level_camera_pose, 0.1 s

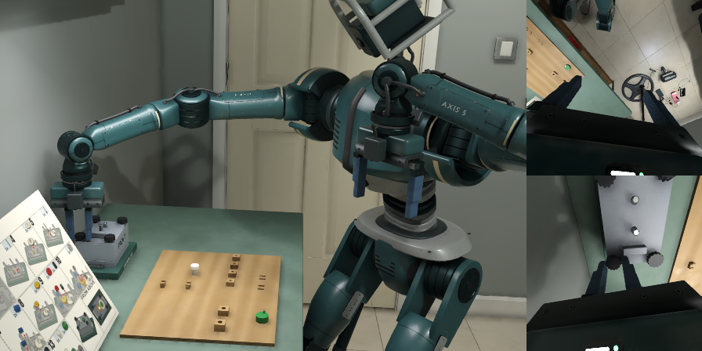R -403 573 1345, -1 100 1, 99 1 10, 27. L 219 357 1026, 0 100 0, 60 0 -80, 110. Base. Camera 671, 1 30 95, 100 -3 0
R399643586499600501599501510027 L555589507500600500560500420110 B500500500

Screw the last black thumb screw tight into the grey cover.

R399643586499600501600501497018
